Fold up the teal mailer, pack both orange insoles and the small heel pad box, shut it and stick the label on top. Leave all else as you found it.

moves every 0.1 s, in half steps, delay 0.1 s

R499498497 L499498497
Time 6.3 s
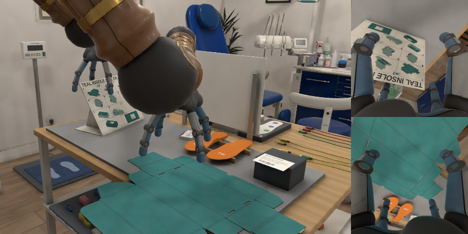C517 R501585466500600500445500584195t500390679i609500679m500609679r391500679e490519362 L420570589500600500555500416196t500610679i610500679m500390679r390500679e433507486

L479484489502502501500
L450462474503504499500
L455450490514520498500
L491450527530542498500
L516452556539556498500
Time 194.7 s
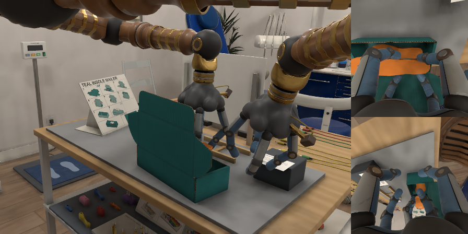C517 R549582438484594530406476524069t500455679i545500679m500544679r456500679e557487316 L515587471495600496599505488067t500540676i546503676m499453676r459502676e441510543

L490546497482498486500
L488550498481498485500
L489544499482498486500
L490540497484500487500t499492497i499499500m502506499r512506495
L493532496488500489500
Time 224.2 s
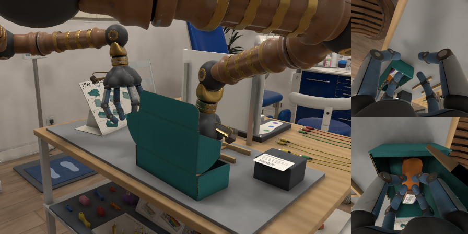C517 R513605473484598510402484507024t500478679i521500678m500522679r479500678e564498377 L457585525514598485441521578070t500545679i545500679m500456679r455500679e343526540

L528498442499490502500
L539500439e554506513
L543498444
L527498465
L509498487
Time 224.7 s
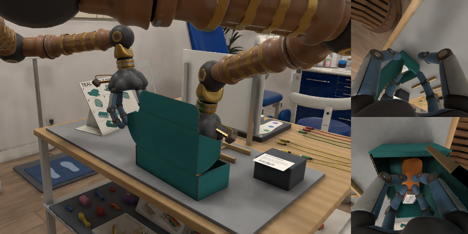C517 R513605473484598510402484507024t500478679i521500678m500522679r479500678e564498377 L466585511513598485435520573070t500545679i545500679m500456679r455500679e355528542

hold
hold
hold
hold
R502500496 L502500496
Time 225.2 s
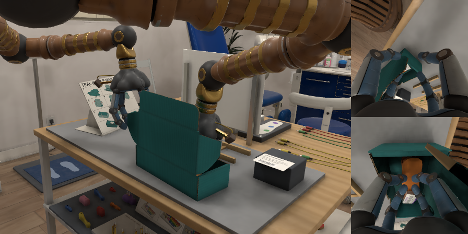C517 R513605473485598510402484507024t500478679i521500678m500522679r479500678e564498377 L466584511514598485435521573070t500545679i545500679m500456679r455500679e355528542

R503498495 L503500495
hold
hold
hold
R499502497
R499508497
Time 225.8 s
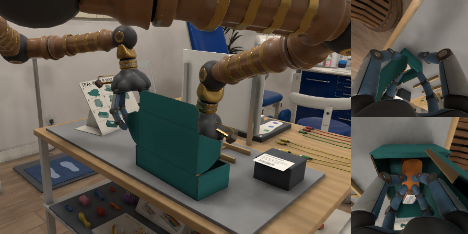C517 R514605473484598510402484507024t500478679i521500678m500522679r479500678e564498377 L466585511514598485435521573070t500545679i545500679m500456679r455500679e355528542

R499512497 L499498497
R499512497
R499512497
R499512497
R499512497
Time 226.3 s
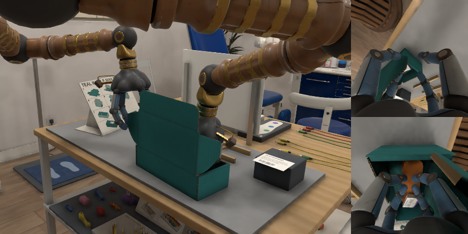C517 R514608473484598510402484507023t500479679i521500678m500522679r479500678e564500377 L466585511514598485435521573070t500545679i545500679m500456679r455500679e355528542

R499510497
R499508497i502499501
hold
Ri503499502
Rt500498502
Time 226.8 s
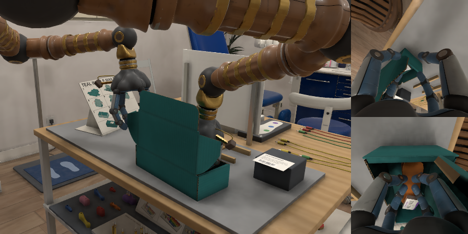C517 R514609473485598510402484507022t500480678i520501678m500522679r479500678e564501377 L466585511514598485435521573070t500545679i545500679m500456679r455500679e355529542

Rt500497502
R501506498i503498502 L506496505
R501510498i504498502 L516492522500502500500
R499512497 L526492527500510500500
R499512497t500496502 L535496520504522497500
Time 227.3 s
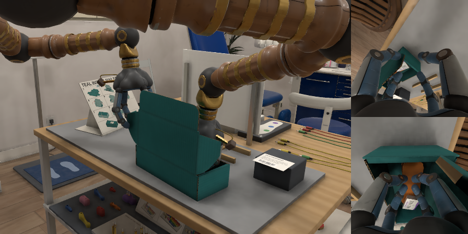C517 R514610473485598510401484507022t500480678i520501678m500522679r479500678e564501378 L469584514513598484438521575070t500545679i546500679m500456679r455500679e358527543

R499514497i505498503 L539498511505530494500
Rt500495502 L540498505505534494500
R500514496i505497503 L541500499505534494500i496501499
Rt500494502i506497503 L543500491505534494500e547486509
L543500486505532494500i494501499
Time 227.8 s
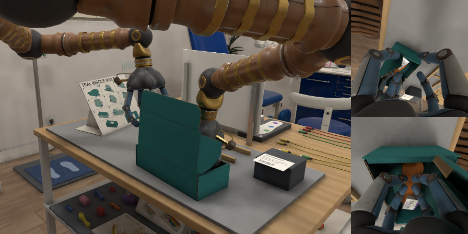C517 R514610473484598509402484507022t500480678i520501678m500522679r479500678e563501378 L480584516513598484465520592070t500545679i548500679m500456679r455500679e369524546

Rt500494503 L542498481505532494500i494501499
R499514497t500494503i507496503 L538498475505532494500i493501499
Rt500493503 L535496468505532494500
Ri508496504 L531496462504532493500
R500514496t500493504 L526496459504528493500i495499499
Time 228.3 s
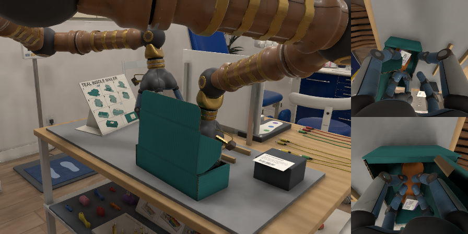C517 R514610473484598509402484507022t500479678i520500678m500522679r479500678e563502378 L490584509513598484496517599070t500545679i545502679m500456679r455500679e381522547

L522496457505526496500e536494501
Rt500493504i509496505 L518496457505526496500i496498499e536490501
L514496464503522495500i497498499
Rt500492504 Li498497499
Ri510496505 L507500504
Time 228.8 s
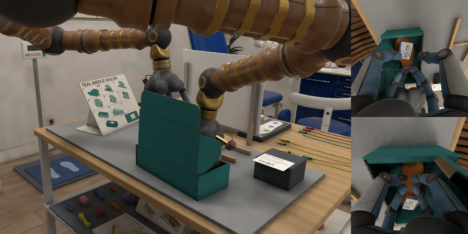C517 R514610473485598509401484507023t500479679i520500678m500522679r479500678e563501378 L494583500513598484517513598070t500545679i542501679m500456679r455500679e387521547

L516500526i499498499
Rt500492504 L534498543i500498499
R500516496i511496505 L551498554i501499500
L548500543
L524500519i502501501
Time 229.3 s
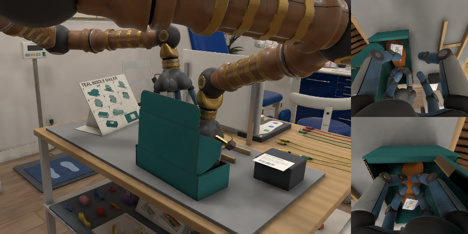C517 R514610473485598509401484507023t500479679i520500678m500522679r479500678e563501378 L504583511513598483517514598070t500545679i543499678m500456679r455500679e393520546

Rt500491504i512496505 Li502501501
hold
hold
R500514496i513497505
R500508496t500488503i515497505m500503500r497500500 L496498503t500497500i497500500m500502500r503500500e499494502
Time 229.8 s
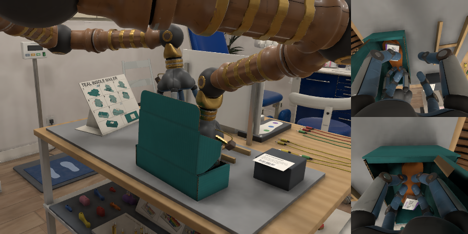C517 R514610473485598509401484507023t500479679i521499678m500522679r479500678e563501378 L504583511514598484517514598070t500545679i544500679m500456679r455500679e393520546

R500472496t500486503i518497505m500504500r495500501 L476496524495498497500t500492500i492500500m500508500r508500500e469500504
R506432497t500486503i518498505 L455492547490496493500t500488500i488500500m500512500r512500500e433512503
R526414502503500499500t500495500i502501499 L443492556489494492500t500488500i488500500m500512500r512500500e419518500
R550422504505500498500t500506498i492503497r499500500 L441490557489494492500t500489500i488500500m500512500r512500500
R573442502507500499500t500509497i489503496e510474460 L443492556489494492500t500498499i496500498m500504498r504500498
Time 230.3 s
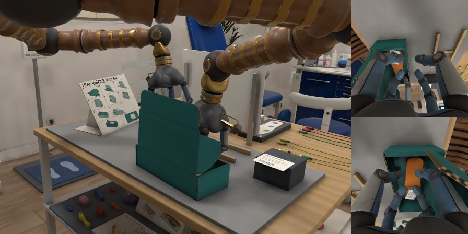C517 R520594473486598512401485507039t500466681i534498682m500525679r474500679e565492373 L494581523520595477514521597042t500530679i531500679m500468679r469500679e376522547

R590460497509500500500t500508498e510486451 L445494553489494492500t500494497i491500496m500509496r509500496
R591470478512500504500e511500427 L444494547486494493500t500497500i497500500m500503500r503500500
R585474454513500509500e511510406 L442494537485492494500t500497500i497500500m500503500r503500500
R579476435514500512500e507518388 L449494516488486498500t500497499i495500498m500505498r505500498
R570480426516500513500e499530385 L455496495487482504500t500500501i501500501m500499501r500500501
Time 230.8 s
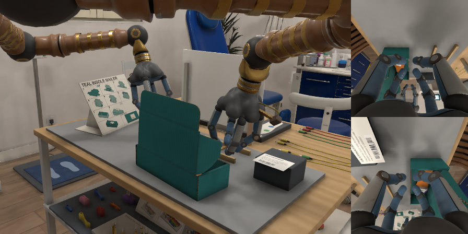C517 R543586466480596522402479505032t500474679i526500679m500525679r474500679e568491349 L479580535528590467507532594030t500525678i524500677m500475677r476500677e356528543

R560480421518500514500e492530378 L460494481486480506500t500500501i499500500m500500501r501500500
R544486419514504516500e485536386 L462498473486478506500t500498499i497500499m500503499r503500499
R517490432507514517500e485528417 L461498471486478506500t500501500i502500501m500499501r499500501
R487494448499524520500e487516443 L462498469485478508500t500501501
R467496456494528520500e488504453 L460498468485478508500
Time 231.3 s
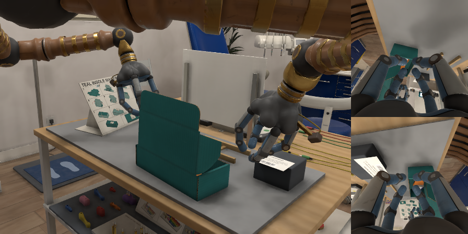C517 R550581446469589534409462514032t500474679i526500679m500525679r474500679e564497322 L467579527531587461483545588031t500525679i525500678m500475678r476500678e344532538

R457498457494528520500e487504455 L460498468485478508500
R452498454494528520500 L461498466484480505500
R452496454493528521500 L459498465484480505500
R452498454493528521500e482508452 L460498463486478506500
R451498456494528520500e480506451 L461498466485478508500
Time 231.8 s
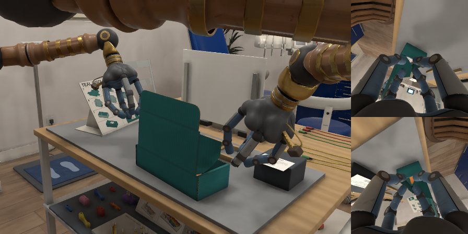C517 R538581436463585538423449538032t500474679i526500679m500525679r474500679e559498307 L458579519535583457465555576032t500526679i526500678m500474679r475500679e332538530

R451498456496526521500e478506448 L463498467485480508500e464510474
R451498456496526521500 L467498464486480506500e465510473
R451498461494528520500 L477498461486480506500e472514476
R450498471494526520500 L489498456488484505500
R443498506497516514500 L511498449494492503500
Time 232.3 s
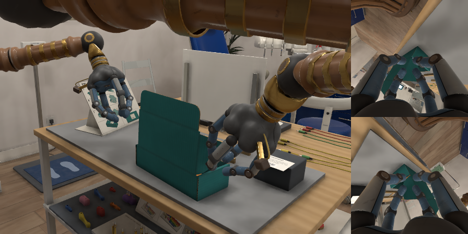C517 R523580426459579545447439559032t500474679i526500679m500525679r474500679e552498293 L451578507539579453448561560032t500526679i526500678m500474679r475500679e323541523

R438498537499506506500 L526500446497496501500
R457500534e522498543 L520500465
R485500512
hold
hold
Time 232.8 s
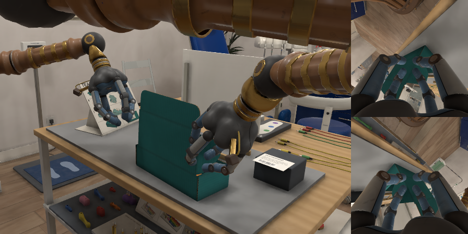C517 R515580431458579545449439560032t500474679i526500679m500525679r474500679e556499299 L455578501539579453447561559032t500526679i526500678m500474679r475500679e325543523

L499498497
hold
hold
R497500501 L499500502
hold
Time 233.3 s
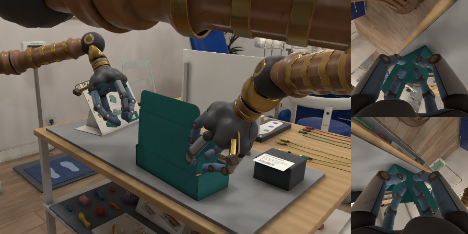C517 R515580431458579545449438560032t500474679i526500679m500525679r474500679e556499299 L455578501539579453447561559032t500526679i526500678m500474679r475500679e325543523

hold
hold
R499496511 L511500497499500502500
R499494524 L524500497
R498492530499500502500 L530500498
R499492529 L529500497497500501500
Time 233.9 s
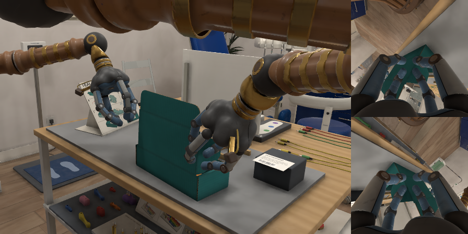C517 R515579436458579545449438560032t500474679i526500679m500525679r474500679e558499303 L459578501539579452447561558032t500526679i526500678m500474679r475500679e330543526

R497492528 L527498496
R497494528500500500500 L525498495
R497498528497500501500 L526500493500500500500
R500502527496502503500e514500539 L527504496498500504500e535494519
R503504529496500507500e513506540 L529506501495500506500r499498501e540490523
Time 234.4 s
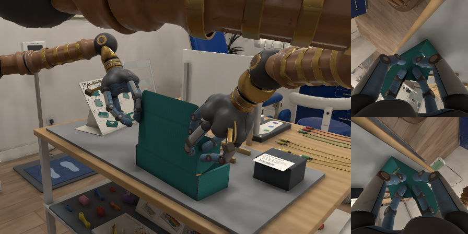C517 R515578443457579544450439561032t500474679i526500679m500525679r476498678e561499312 L466578500537579451446561558032t500526679i526500678m500474679r476502678e338543530

R510508528493500510500e512516542 L528508508491500509500r496497502
R514510525489500512500r495505503e510524541 L525510513489500512500r495495502
R517510523488500514500r494506503e509522543 L522510514486500513500r494494503
R518512521488500514500r494507503e507524542 L521512516486500513500m498500500r495494502
R517514520488498514500r495507503e507524547 L521516516487500516500m497500501r496494502
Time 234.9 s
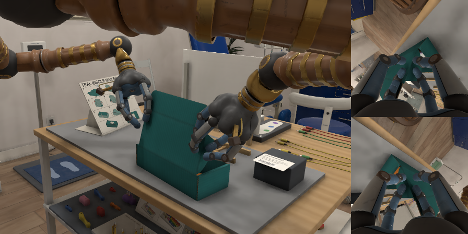C517 R519581449449578537457440567032t500474679i526500679m501526679r476497678e564504323 L473581503529577443439561551032t500526679i526500678m502474679r475502678e350541535

R519518519487500516500r496507502e506524548 L520518517487500516500
R522522518486500518500r497506502 L519522519484500517500m496500500
R526526518483500520500m498500500r498505501 L520526522484500518500m495501500
R526530518480500521500m497500500 L520530522483500520500
R526532516480500521500r500503500 L517532523482500522500r500498500
